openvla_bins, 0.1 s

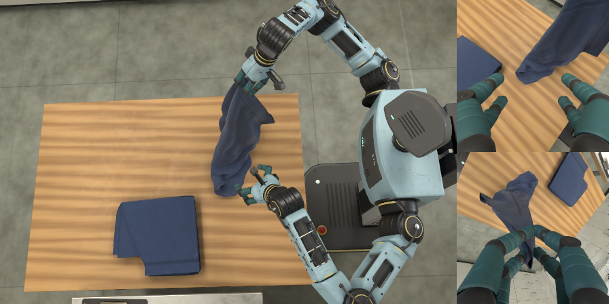R 53 -181 1233, -29 45 85, -75 45 -49, 0, tips 19 -3 130, 19 5 133, -19 6 133, -19 -9 134. L 73 89 1331, -36 -19 91, 76 -63 16, 76, tips 19 46 131, 19 -46 131, -19 -46 131, -19 46 131. Base. Camera 2420, -5 -30 -95

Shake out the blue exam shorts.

127 128 122 121 127 138 0 128 128 128 128 128 128 128 128 128 128 128 128 130 131 123 130 127 129 174 128 128 128 128 128 128 128 128 128 128 128 128 128 128 128
